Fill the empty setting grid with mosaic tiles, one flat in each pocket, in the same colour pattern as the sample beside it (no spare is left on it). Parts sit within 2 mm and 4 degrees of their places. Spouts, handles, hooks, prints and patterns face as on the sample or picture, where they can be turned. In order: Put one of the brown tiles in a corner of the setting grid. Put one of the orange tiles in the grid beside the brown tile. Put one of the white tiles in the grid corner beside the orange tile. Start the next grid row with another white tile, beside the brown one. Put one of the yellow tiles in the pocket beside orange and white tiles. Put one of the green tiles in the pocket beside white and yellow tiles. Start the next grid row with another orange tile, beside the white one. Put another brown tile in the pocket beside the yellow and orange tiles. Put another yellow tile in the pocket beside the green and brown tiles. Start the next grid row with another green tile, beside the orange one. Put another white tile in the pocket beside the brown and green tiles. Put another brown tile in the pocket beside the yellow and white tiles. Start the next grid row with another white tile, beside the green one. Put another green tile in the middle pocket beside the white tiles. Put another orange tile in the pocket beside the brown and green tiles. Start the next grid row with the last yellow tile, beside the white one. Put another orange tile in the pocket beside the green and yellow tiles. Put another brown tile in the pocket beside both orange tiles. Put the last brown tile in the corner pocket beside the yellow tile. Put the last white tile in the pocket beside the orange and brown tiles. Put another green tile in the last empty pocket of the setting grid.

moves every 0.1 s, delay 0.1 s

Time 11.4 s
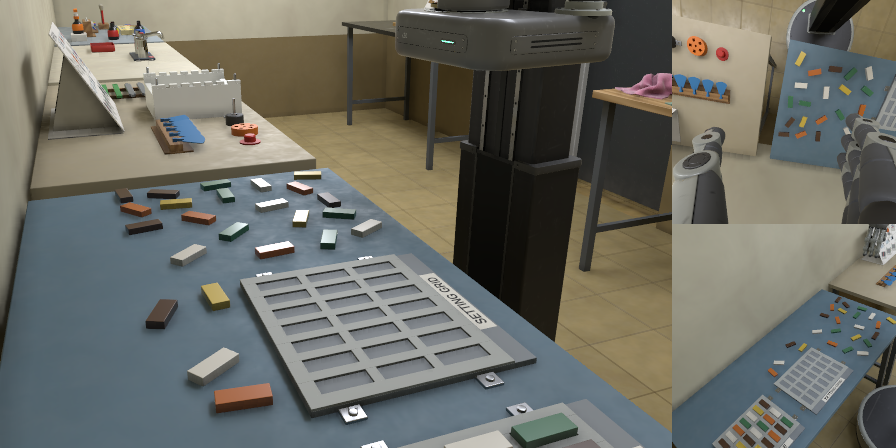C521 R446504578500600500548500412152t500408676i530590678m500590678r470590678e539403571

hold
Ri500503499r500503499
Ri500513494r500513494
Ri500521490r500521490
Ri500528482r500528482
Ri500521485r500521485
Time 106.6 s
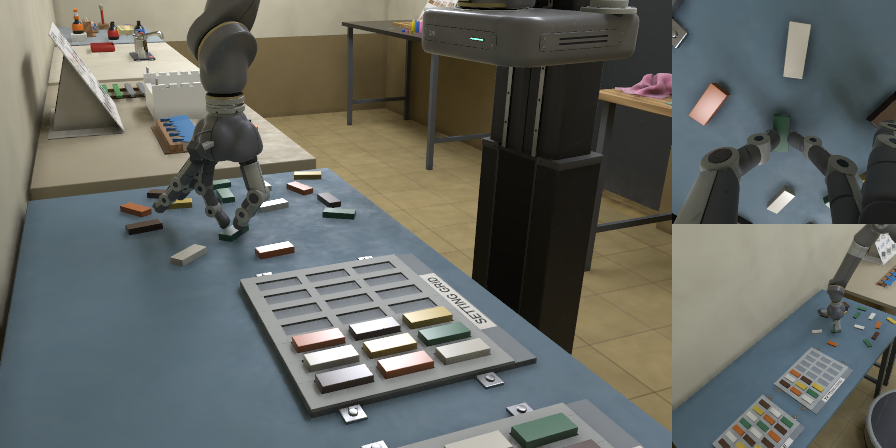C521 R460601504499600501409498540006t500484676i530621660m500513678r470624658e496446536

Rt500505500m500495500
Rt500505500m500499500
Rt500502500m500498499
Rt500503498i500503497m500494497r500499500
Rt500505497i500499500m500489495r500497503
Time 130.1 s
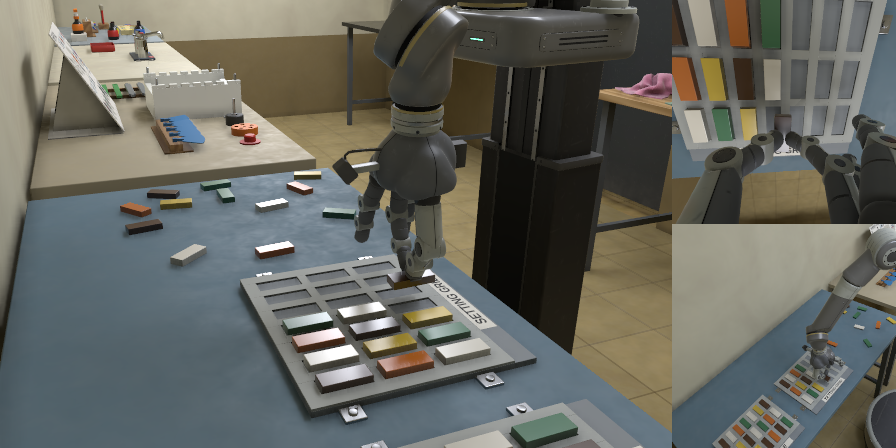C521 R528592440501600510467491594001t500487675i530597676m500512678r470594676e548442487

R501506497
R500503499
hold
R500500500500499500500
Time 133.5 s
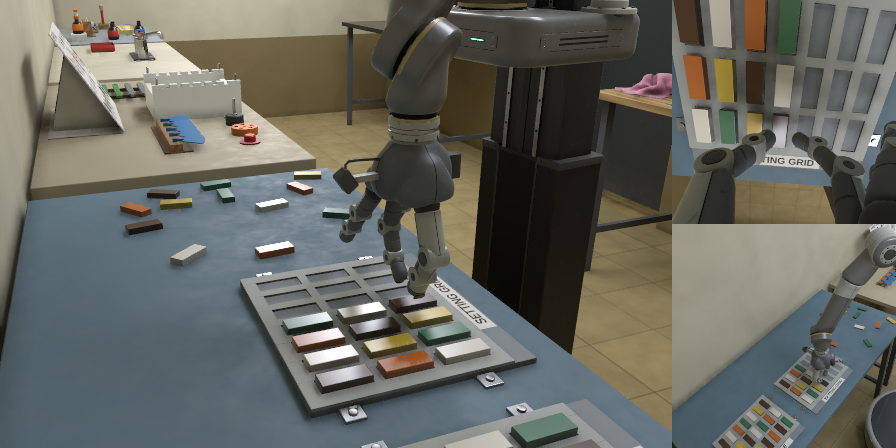C521 R525593440500600500457500590021t500477676i530625657m500521678r470624657e543441490

R466479518501491500500
R460484521500491500500
R457489523500491500500
R456492524501491500500
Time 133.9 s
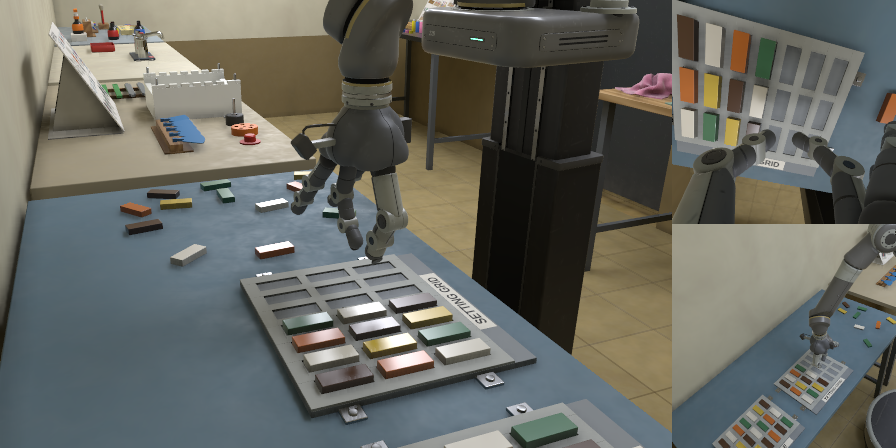C521 R510586447500600500446500584021t500477676i530625657m500521678r470624657e536436497

R456495523501491500500
R455497523500491500500
R455499524500491500500
R455501524500491501500
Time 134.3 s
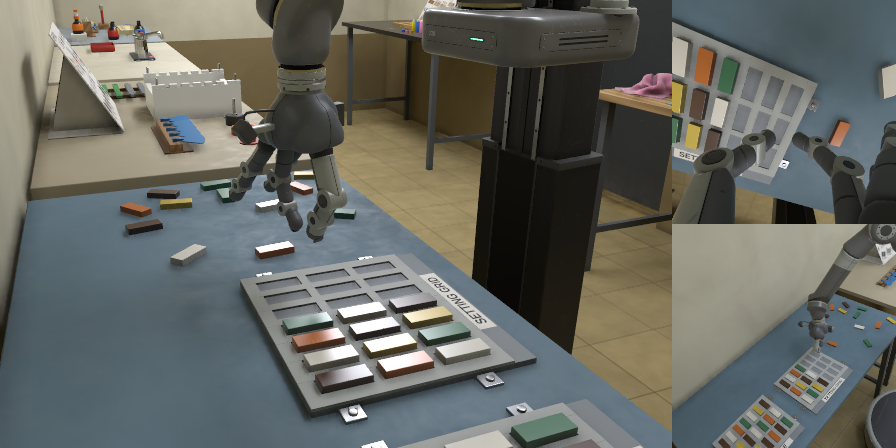C521 R488584459500600501433499574021t500477676i530625657m500521678r470624657e522436508

R456503523500491501500e473508519
R456504523500491500500
R455505524500491500500
R456508523500491501500
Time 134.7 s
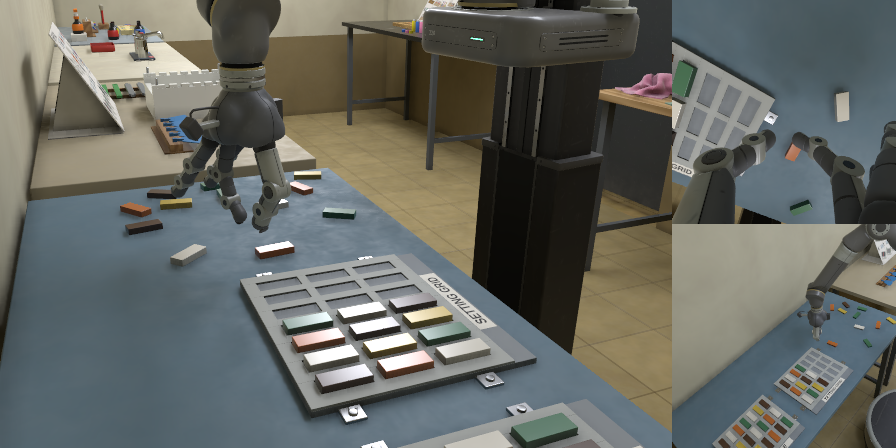C521 R470586468500600501424499565021t500477676i530625657m500521678r470624657e513439514

R458510522500491501500
R462512520500491501500
R467513518500491500500
R476513513500493500500
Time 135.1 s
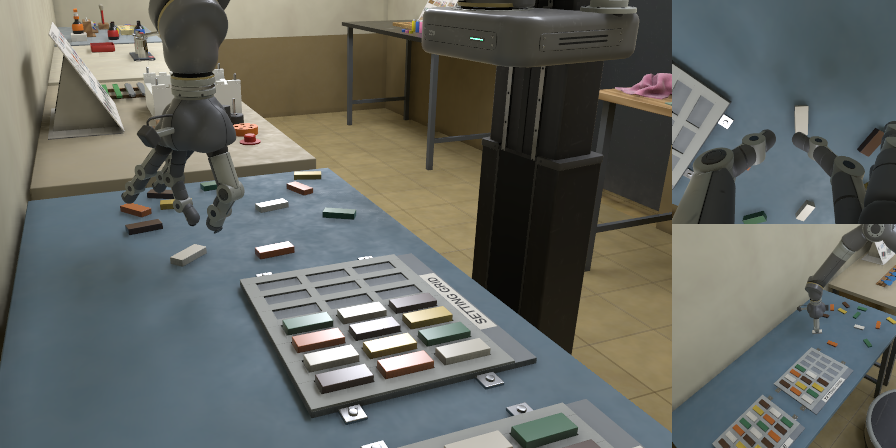C521 R452590478499600501416499554021t500477676i530625657m500521678r470624657e503446521

R484512508500495501500
R492509504500496501500
R497507502
hold
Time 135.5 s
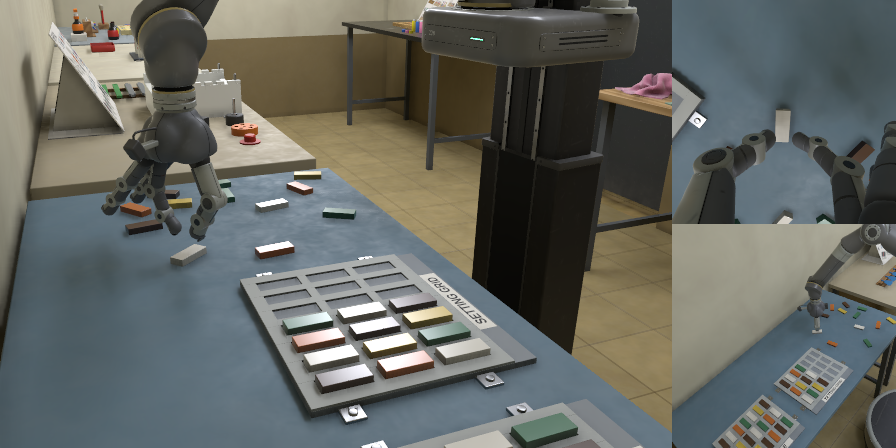C521 R446595481499600501412499547021t500477676i530625657m500521678r470624657e497452524

R500501500
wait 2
R500500500
hold
R500501500t500503500m500496500
R500507500t500504500
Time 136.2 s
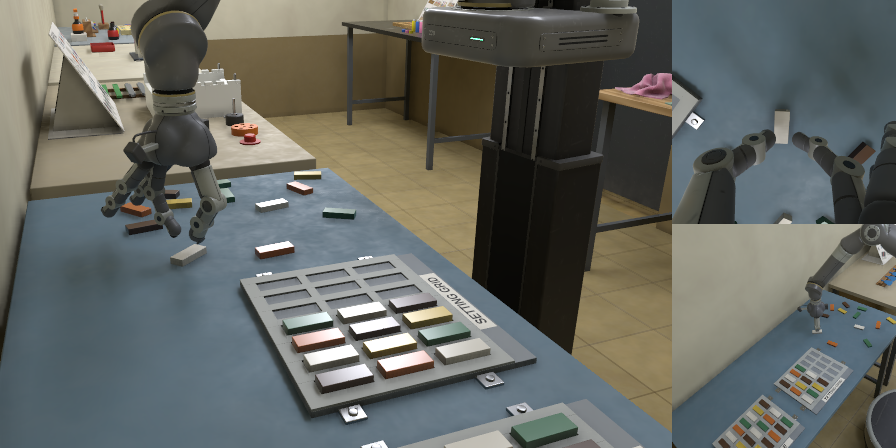C521 R446596481499600501412498547021t500477676i530625657m500521678r470624657e497453524

R500512500t500504500m500496500
R500512500t500504500m500495500
R500509500t500504500
R500505500t500504500m500495500
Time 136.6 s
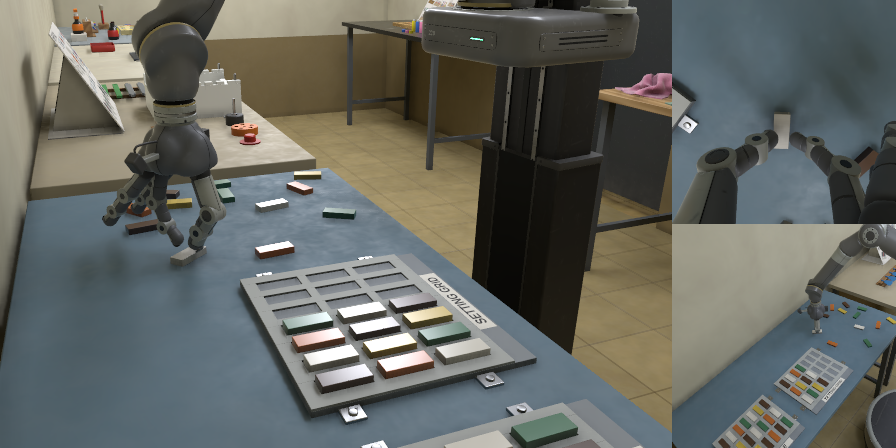C521 R446600481499600501412499547013t500480676i530625657m500517678r470624657e496456523

R500502500t500504500m500495500
Rt500504500m500495500
Rt500504500m500495500
R500501500t500504500m500495500
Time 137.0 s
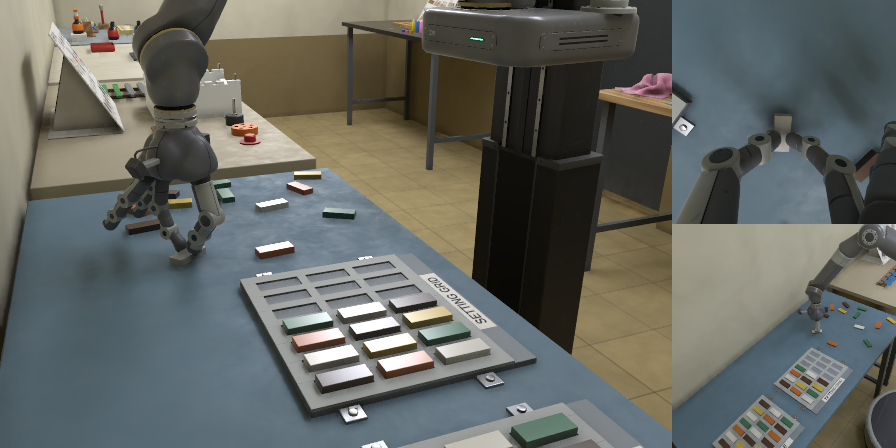C521 R446601481499600501412498547003t500485676i530625657m500512678r470624657e496457523

Rt500504501m500500499
Rt500501499m500497498
Rt500504498i500497502m500492496r500496503
R500500500t500505497i500493506m500487495r500493506
R501497499t500506497i500493506m500486495r500493506
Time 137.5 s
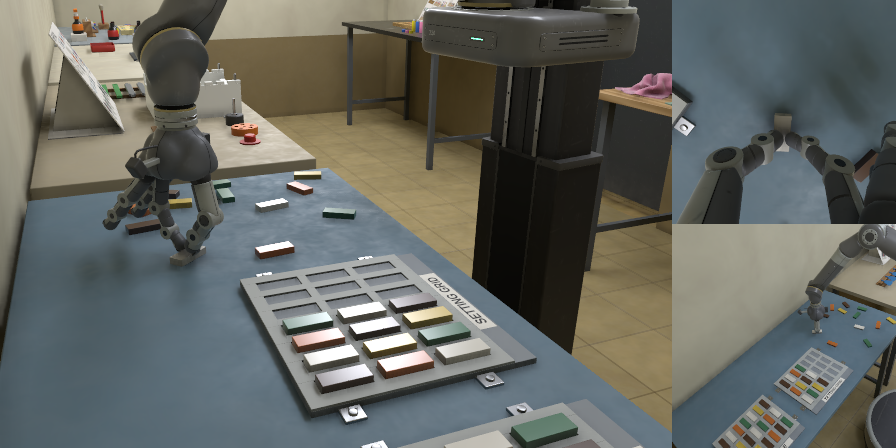C521 R446601481499600501412499547001t500487676i530623658m500511678r470623658e496457523

R503490497501503501500t500507497i500492506r500492506
R506484494501506501500i500492506r500492506
R513480487501509500500i500492506r500492506e512486493
R520480480501512500500i500492505r500492505
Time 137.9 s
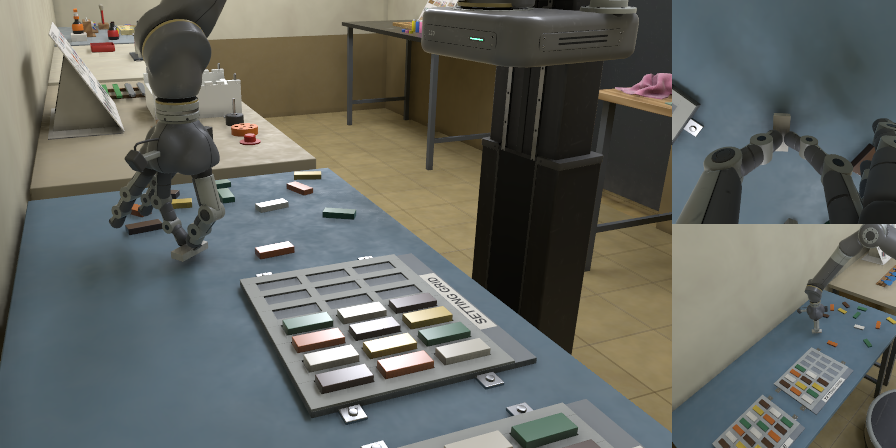C521 R448596479498600502415497553001t500486676i530614666m500510679r470614666e499452520

R526482472501513501500i500492505r500492505
R532485468502513500500i500492505r500492505
R534489466502512500500i500492505r500492505
R533492465502513500500i500492504r500492504
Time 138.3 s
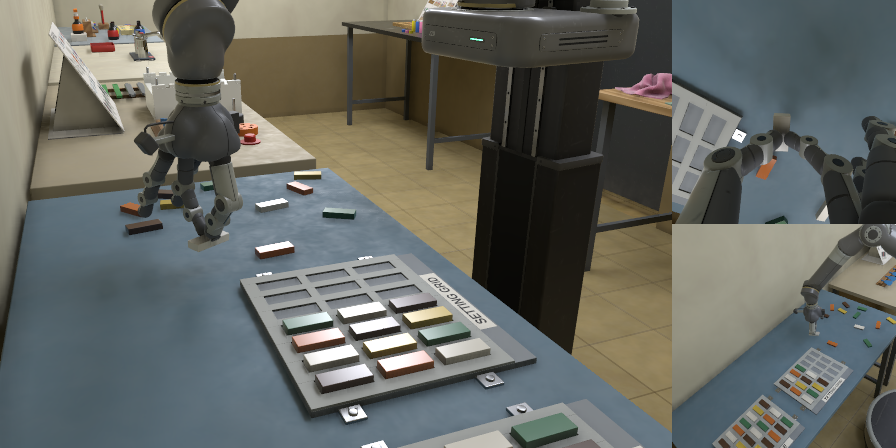C521 R459589468498600504425496567001t500486676i530606671m500510679r470605671e507447513

R533496465502513500500
R534498465501513500500r500495502
R534501465501513500500i500497501r500496502e520505477
R533504466501512500500e519508478
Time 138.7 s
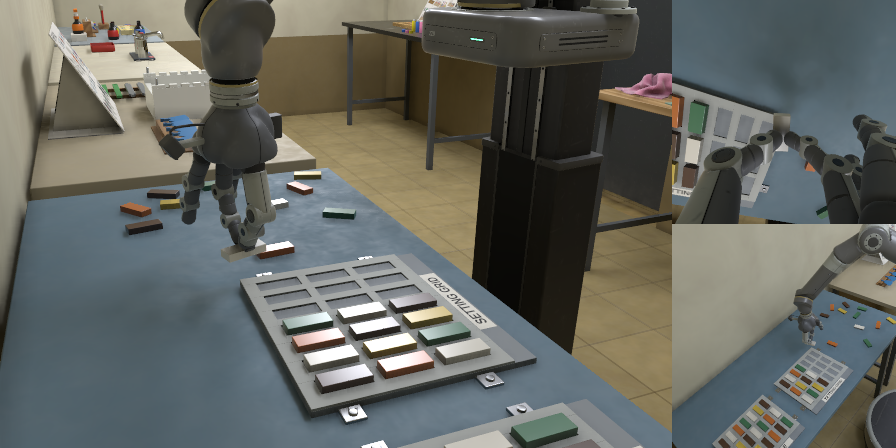C521 R476587451499600506443494582001t500486676i530597675m500510679r470597675e520448499

R530507469502512500500e518512478
R527510473502512500500e515514480
R519511480501510500500
R512512487500507500500
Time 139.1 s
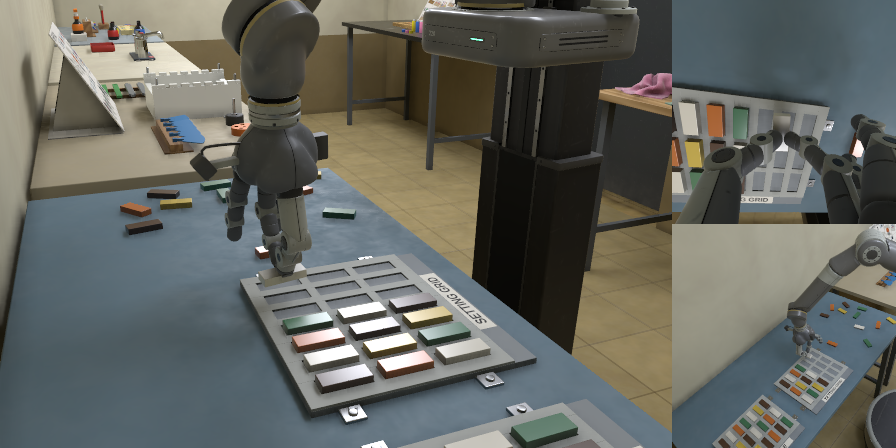C521 R487590439500600509457492590001t500486676i530596676m500510679r470594677e526452492

R506509494
R503507498499501500500
hold
R500501500500500500500
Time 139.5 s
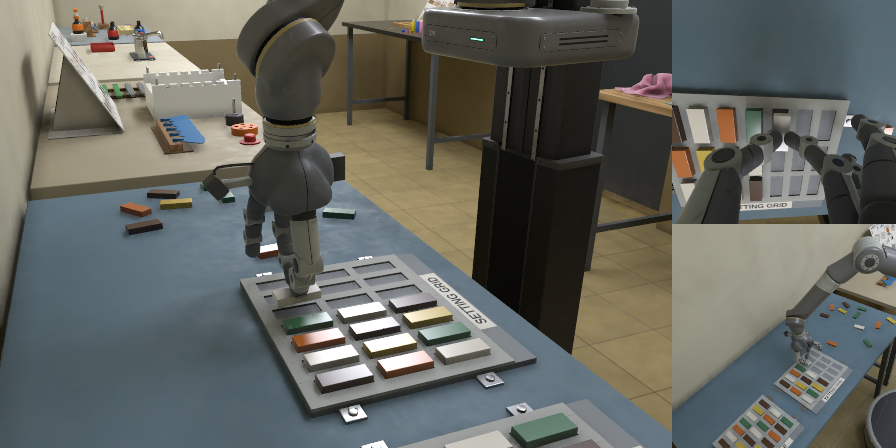C521 R491595435501600509464492593001t500486676i530596676m500510679r470594677e528456488

hold
hold
hold
R500505501
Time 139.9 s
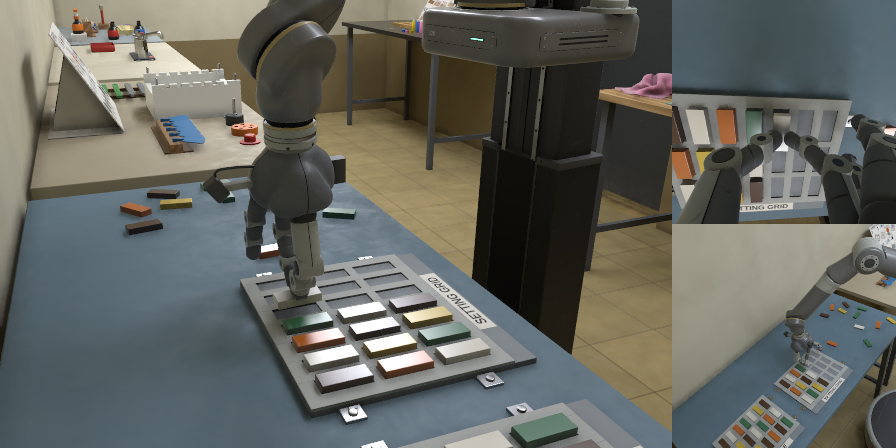C521 R491595435500600509464492593001t500486676i530596676m500510679r470594677e528456488

R500509501
R499508500
R499505499
R499502499
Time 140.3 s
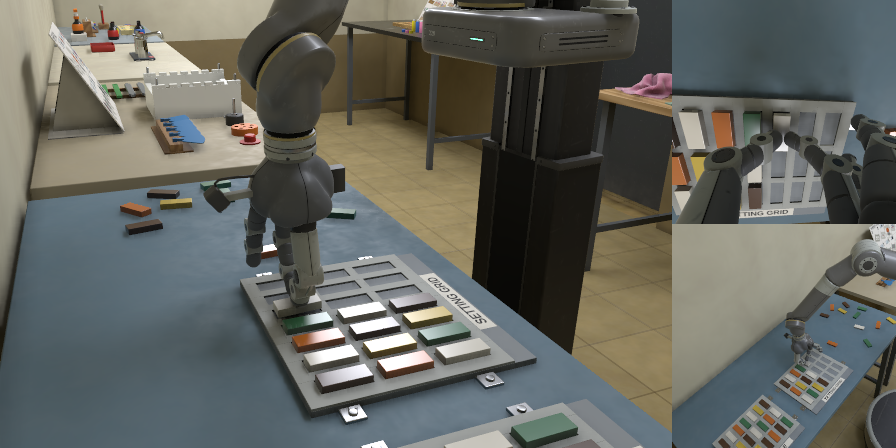C521 R491598435501600509463491593001t500486676i530596676m500510679r470594677e527459487

R499501499499500500500
R499502501496501500500
R500502503494501500500
R500501503494500500500
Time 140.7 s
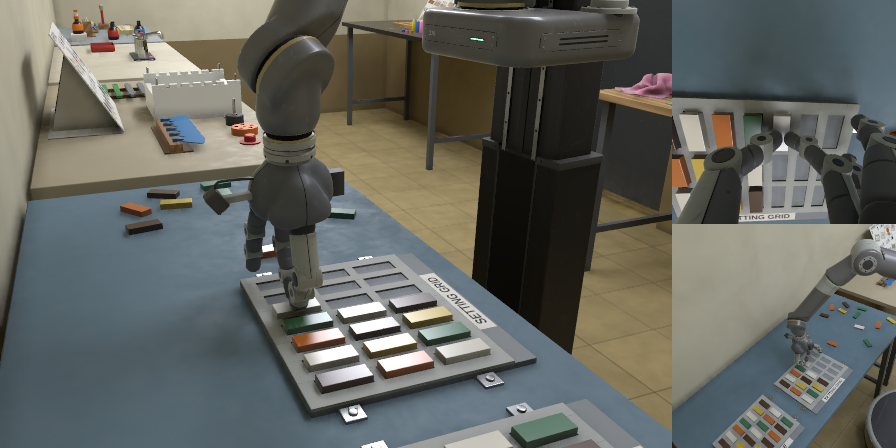C521 R491599435501600506464495593001t500486676i530596676m500510679r470594677e526458488

R500501502495500500500
hold
hold
R501501500
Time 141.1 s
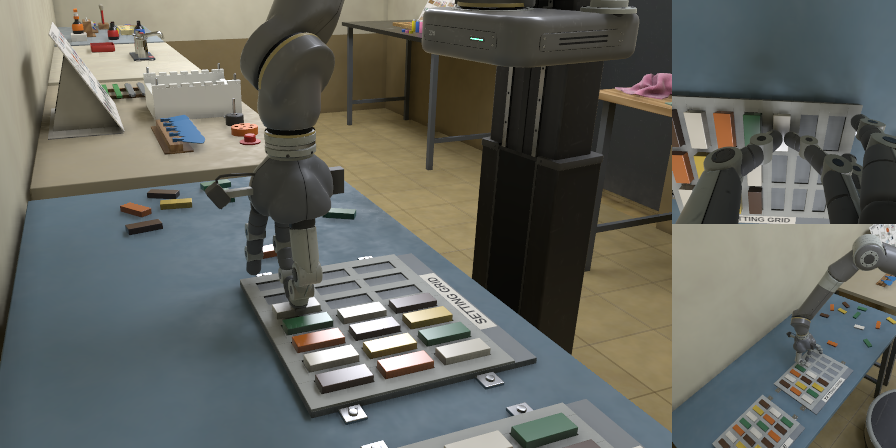C521 R491599436500600500464500593001t500486676i530596676m500510679r470594677e524455491

hold
Rm500488494r500501500
Rt500503498i500507497m500493496r500508496
R500500500t500496499i500517491m500503498r500517491
Rt500492500i500525484m500510500r500528482
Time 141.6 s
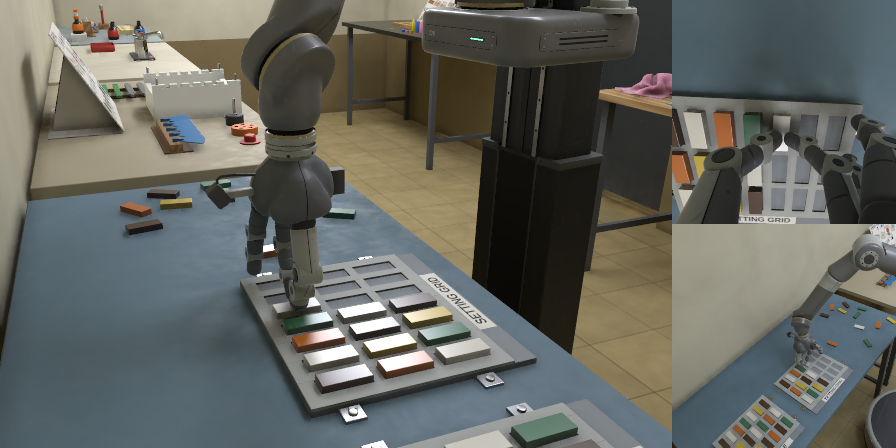C521 R491599436500600500464500593001t500485676i530599675m500510678r470598675e524455491

Rt500491500i500522485m500512500
Rm500510501r500512491
Rt500496500i500507494r500505495
Rt500499500
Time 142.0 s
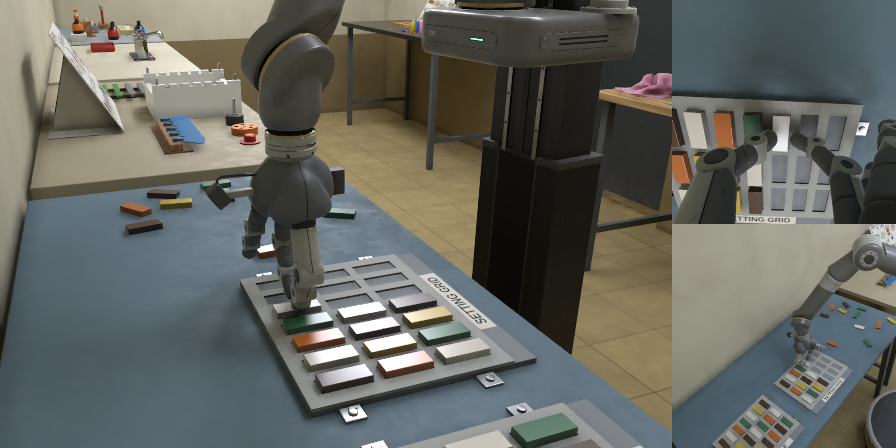C521 R491599436501600500464500593020t500477676i530623659m500521678r470621660e524455491

R500499500r500503497
R500496501r500503497
R499492503500502500500r500503497
R497485508500506500500
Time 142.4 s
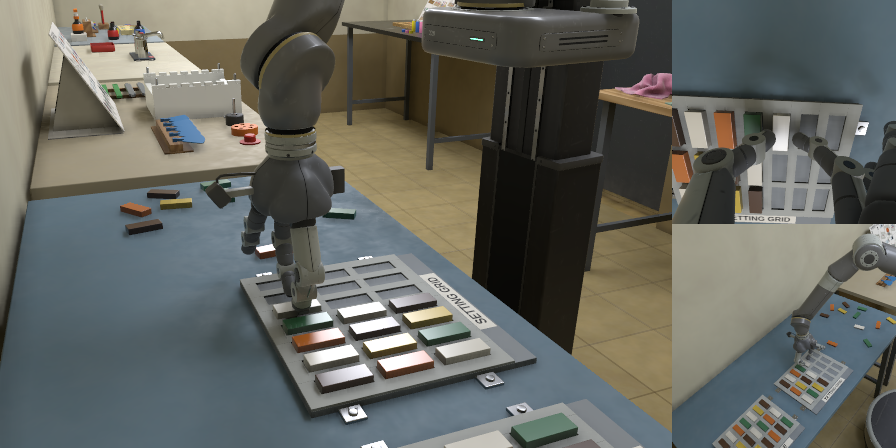C521 R491599436501600500464500593022t500477676i530624657m500521678r470620661e525455491

R495480516500510500500r500503497
R491478527500514500500r500503497
R487479538501517500500r500506495
R484483545501518500500
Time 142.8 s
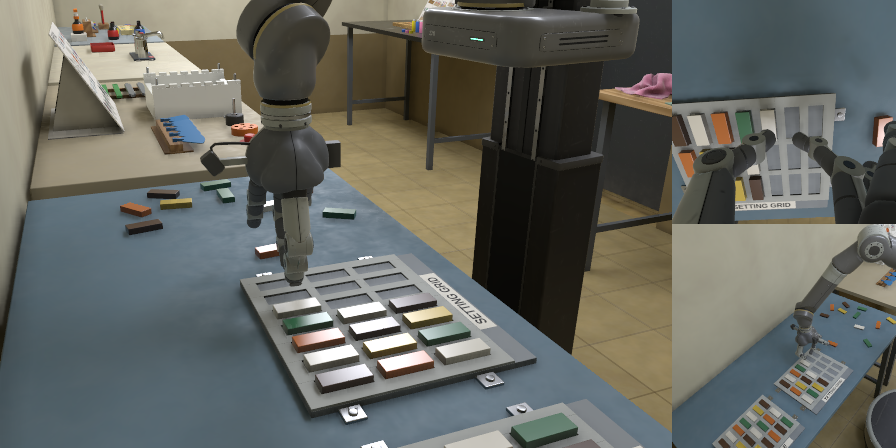C521 R488591443500600500478500598022t500477676i530624657m500521678r470618663e526446496

R483487549501518500500
R483490551501518499500e491482525
R482493551500518499500
R482496551500519500500
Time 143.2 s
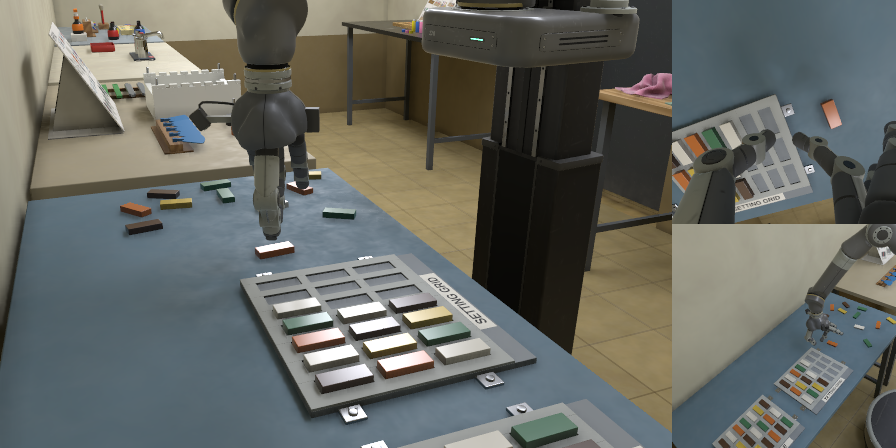C521 R480584467500600500510500599022t500477676i530624657m500521678r470624658e523435509

R482497551501518500500
R483498551501518500500
R482499551501518500500
R482501551501518500500
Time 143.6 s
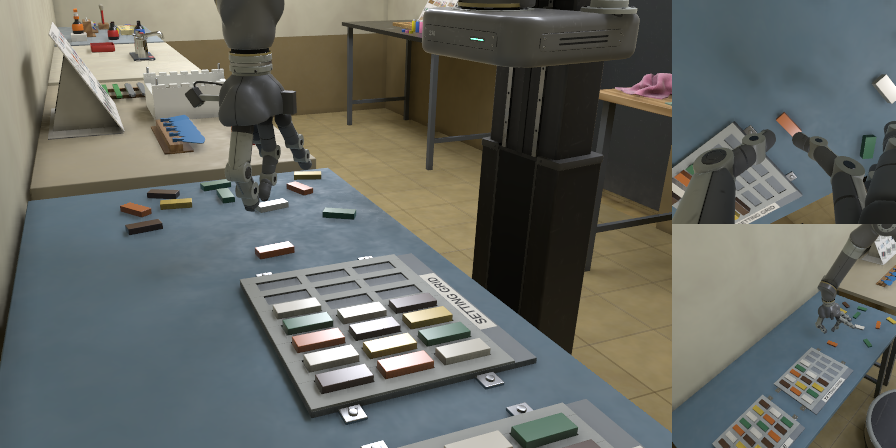C521 R472583490500600500538500592022t500477676i530624657m500522678r470624657e519431518

R483502551501518500500e486498522
R482503551501518500500
R482504551500518500500
R483505551500518500500
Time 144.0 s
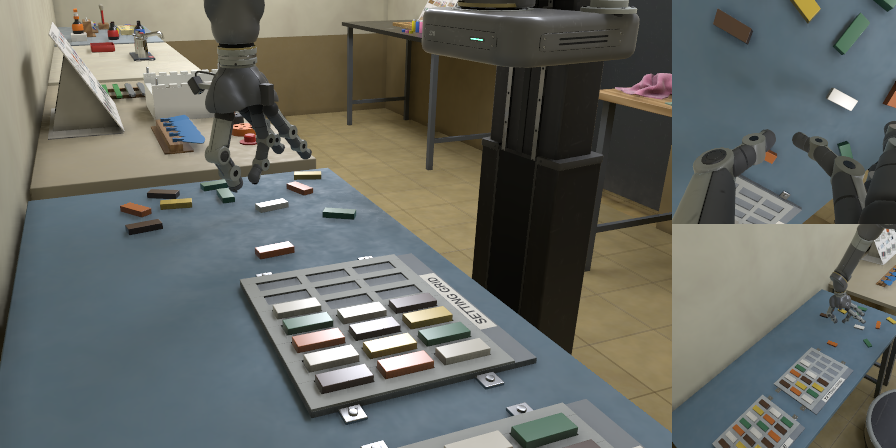C521 R465584510501600501560499580022t500477676i530624657m500522678r470624657e514430525

R483507551501518499500
R483509550501518499500
R483511549500518500500
R484512544500517501500
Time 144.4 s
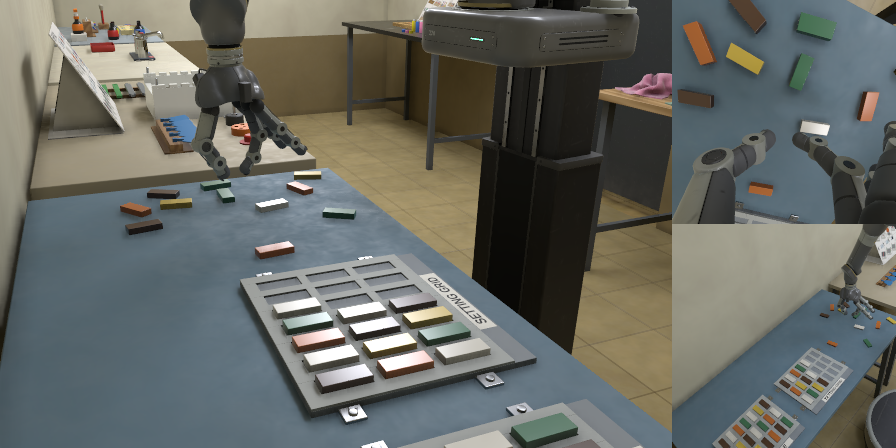C521 R457587532502600501580498560022t500477676i530624657m500522678r470624657e507433534

R488513537501515500500e484512518
R491513527501511500500e486512515
R494513518500507500500e489511508
R497510509500504500500e493508503
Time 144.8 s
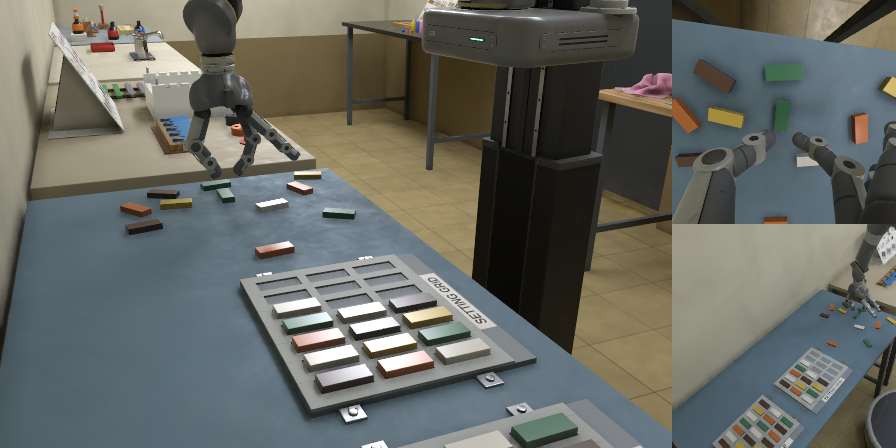C521 R451593550502600501592498539022t500477676i530624657m500522678r470624657e499439543

R498507503500502501500
R499503501500501501500
hold
R500501500
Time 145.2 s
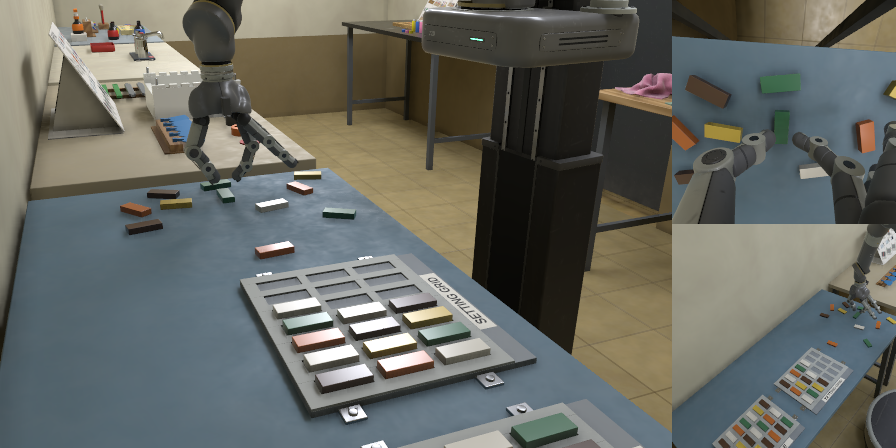C521 R451596551502600500593498537022t500477676i530624657m500522678r470624657e497441544

hold
hold
hold
R501505499t500504500m500496500
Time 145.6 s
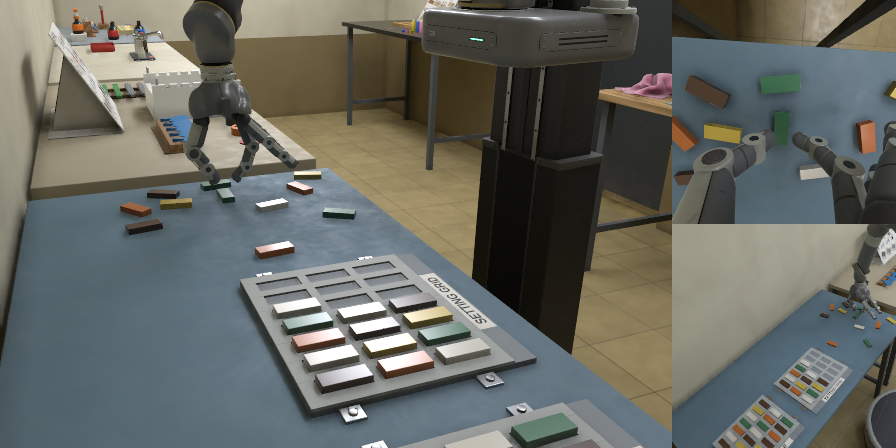C521 R450596551502600500593498537022t500477676i530624657m500522678r470624657e497441544

R500511499500501500500t500505500
R500512499m500496500
R500509500t500505500m500496500
R500505500t500505500m500496500
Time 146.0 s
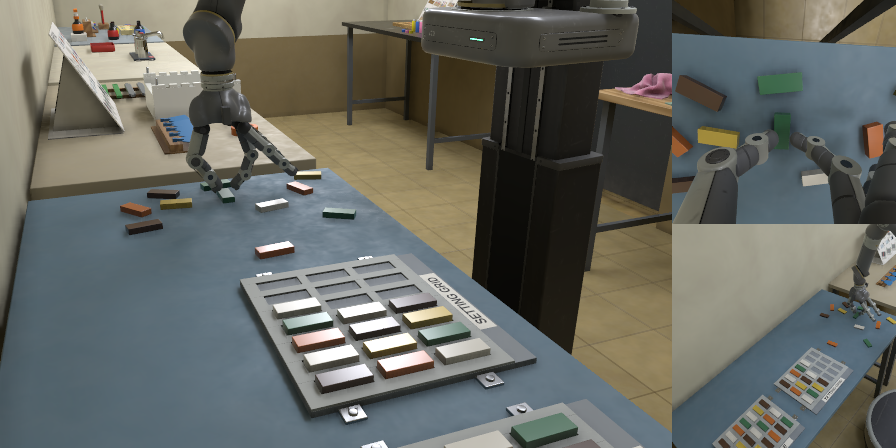C521 R451601551502600500593498536013t500481676i530624657m500517678r470624657e495444543

R500502500m500496500
Rt500505500m500495500
Rt500505500m500496500
Rm500495500
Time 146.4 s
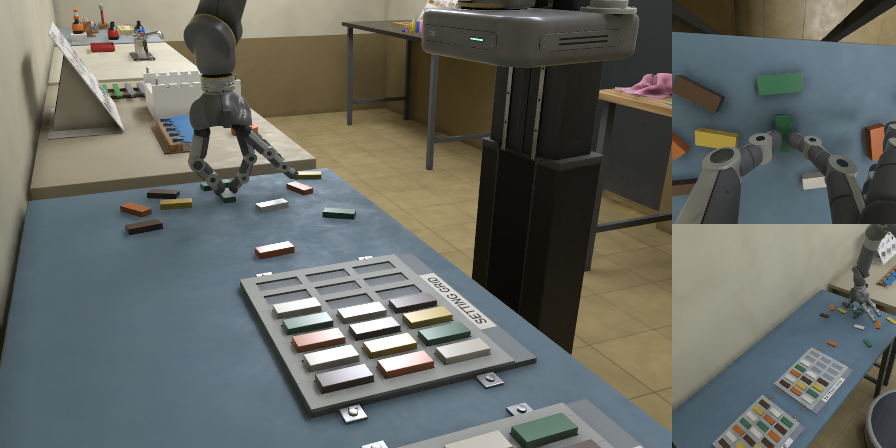C521 R450601551502600500593498536004t500486676i530624657m500513678r470624657e495445543

Rt500505500m500501500
Rt500501500m500497499
Rt500503498i500496504m500492496r500498502
R500499500t500505497i500493506m500487495r500493506
R501496499t500506497i500493506r500490508
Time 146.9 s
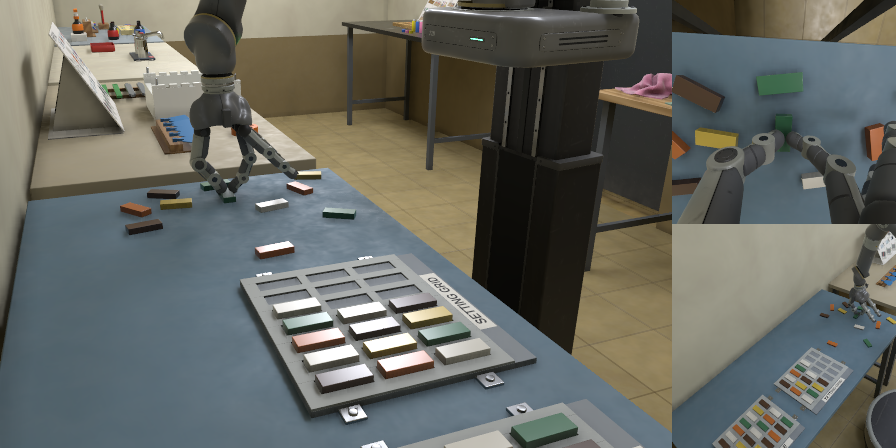C521 R451601551502600500593498536001t500488676i530623658m500513678r470624658e495444543

R502490496500497500500i500492506m500488495r500491507
R505485491500494500500i500492506r500492506
R510483482500490499500i500492506r500492505
R514482472500486499500i500492505r500492505
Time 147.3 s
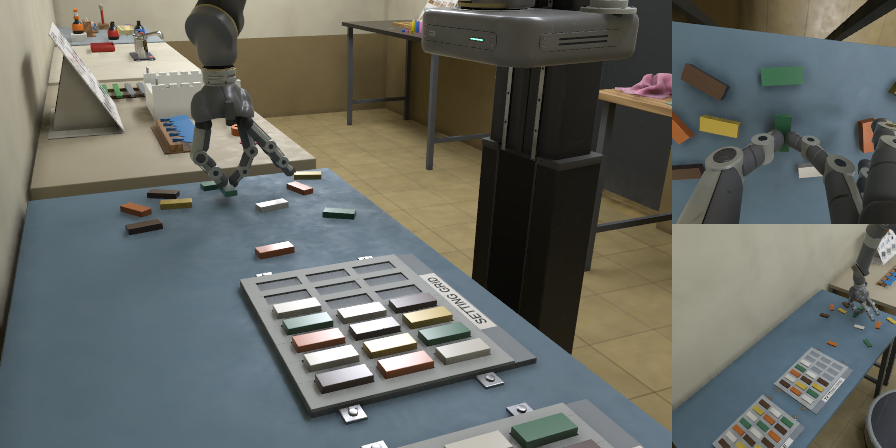C521 R452596548502600500591498542001t500487676i530614666m500512678r470613666e497441542

R518483463501484499500i500492505r500492505
R521485459501483499500i500492505r500492505
R523489456500483499500i500492505r500492505e518488482
R523491456500483499500
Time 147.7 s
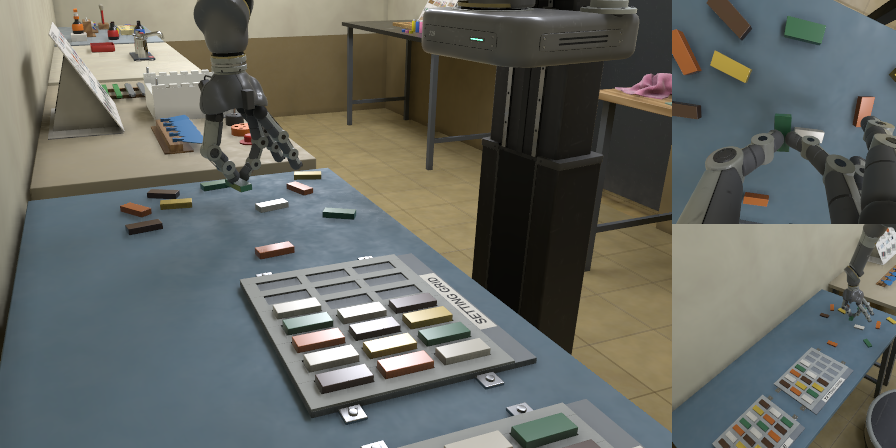C521 R461589531503600502577497563001t500487676i530605672m500512678r470603673e506434534

R522492456500482498500
R523494455500482498500
R523496455500483499500
R524496455500483499500
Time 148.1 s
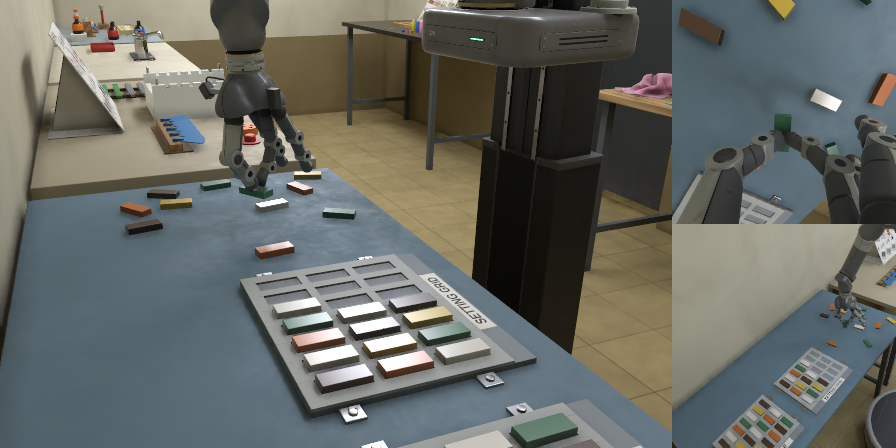C521 R471586512504600503557495582001t500487676i530600675m500512678r470599675e514431525

R523497455500483499500e516499481
R523498455500483499500e514501481
R523499456501483499500e514502480
R523499455501483499500e514504480
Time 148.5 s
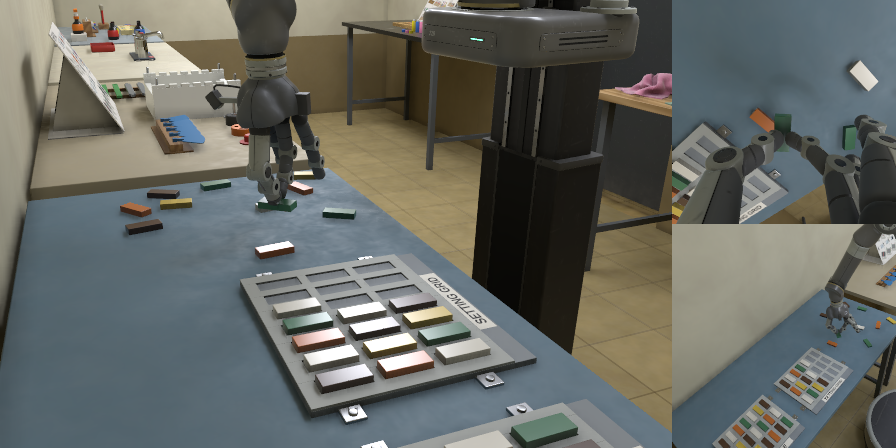C521 R483585489504600505530494595001t500487676i530600675m500512678r470599675e523431513

R524501455500482500500
R523502455500482500500
R523502455500483499500
R523504455500483499500
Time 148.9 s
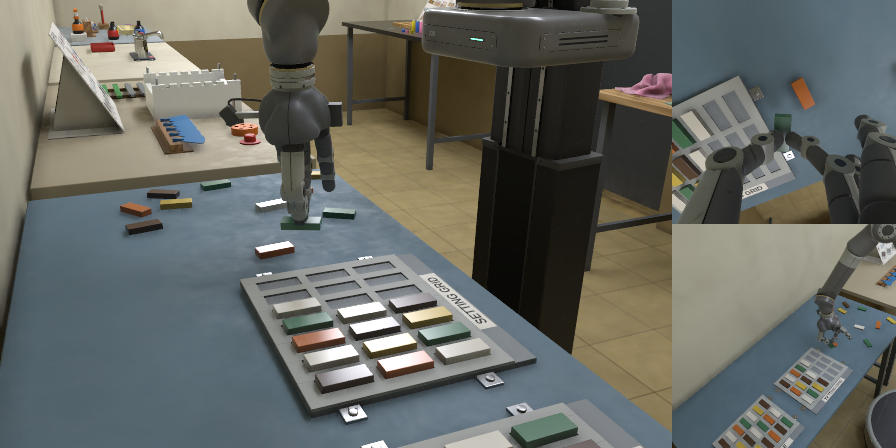C521 R492585471503600507506493600001t500487676i530600675m500512678r470599675e528433506

R523506456500483500500
R523507456500483500500
R521509461500483500500e507517481
R517511467500485500500e505517483
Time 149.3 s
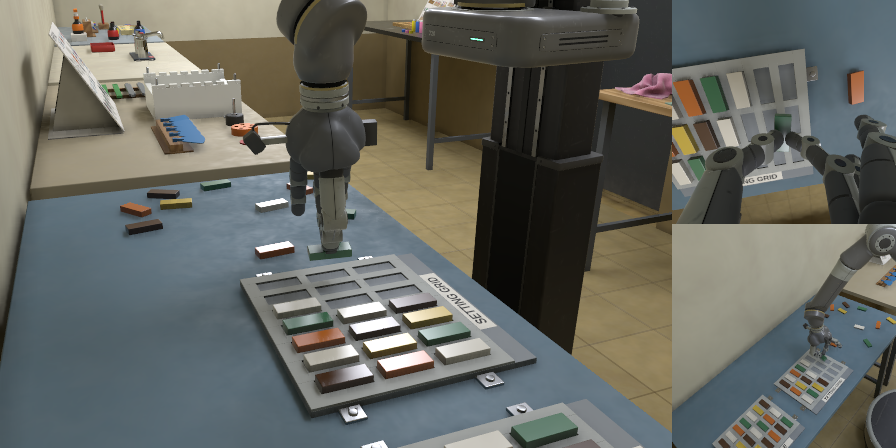C521 R502588452502600508480492598001t500487676i530600675m500512678r470599675e534439496

R512512475500489500500e504516486
R509511483500492500500e502514489
R505509492500496500500
R502506496
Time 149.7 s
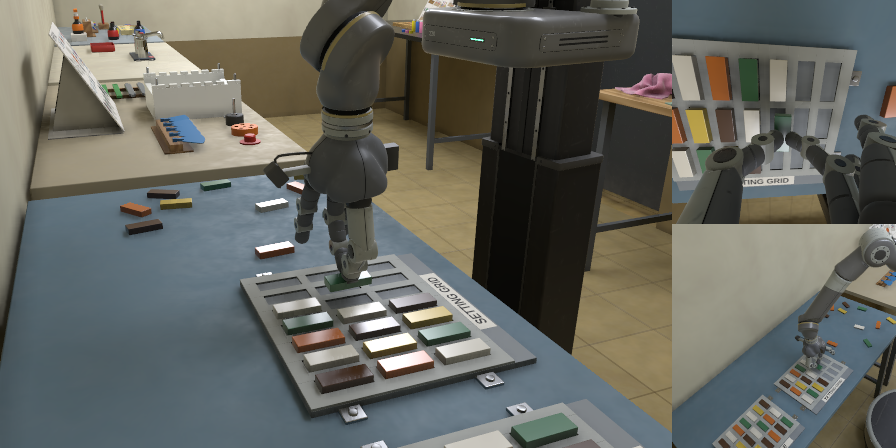C521 R508594442501600510464491593001t500487676i530600675m500512678r470599675e536447489

R500503499
R500501500
hold
R500500501500499500500
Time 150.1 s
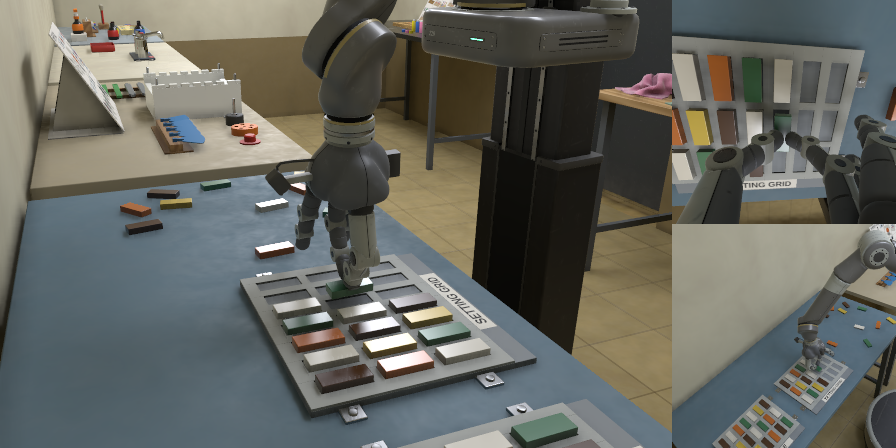C521 R508595441501600509464491593001t500487676i530600675m500512678r470599675e535448489

hold
hold
R500504500
R500508499
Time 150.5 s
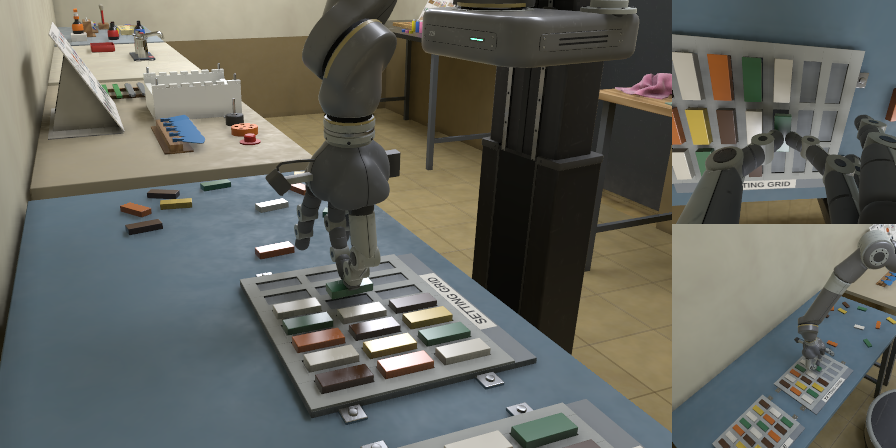C521 R508595441500600509464491593001t500487676i530600675m500512678r470599675e535448489

R500508499
R500505499
R499503499
R499502499498500500500
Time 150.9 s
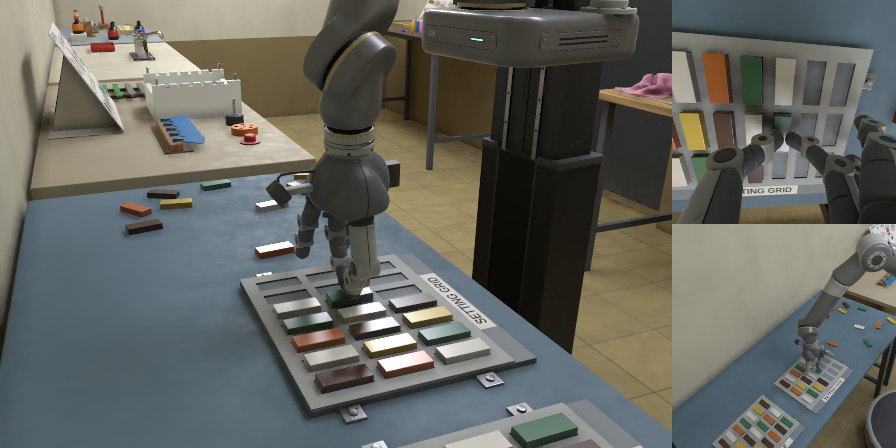C521 R508598441501600510464491593001t500487676i530600675m500512678r470599675e535450487

R499502500496500500500
R500501502494500500500
R500501503494500500500
R500501503496500500500
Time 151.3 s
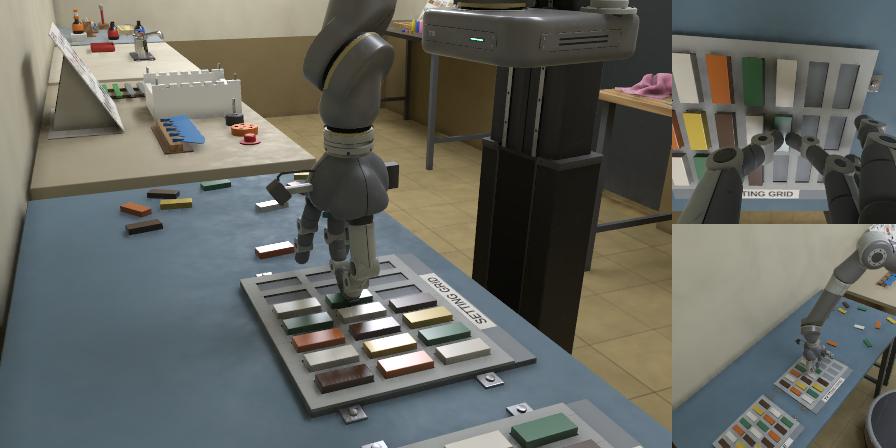C521 R508599441500600502464498593001t500487676i530600675m500512678r470599675e533448490

R500501501498500500500
hold
R500500501
hold
Rr500501499
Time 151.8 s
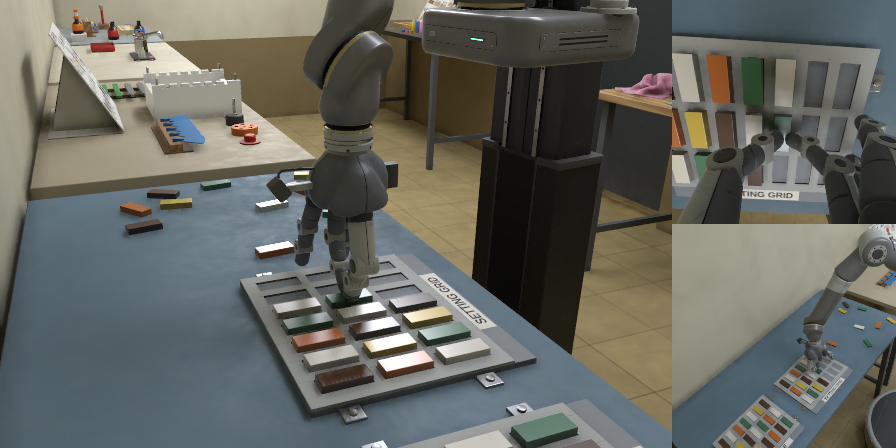C521 R508599442501600500464500593001t500487676i530600675m500512678r470599675e532448491

R500500500t500503498i500506496m500494497r500507496
Rt500495499i500513492m500502499r500514491
Rt500490500i500522484m500508500r500523484
Rt500489500i500520486m500510500r500519486
Rt500492501r500514489
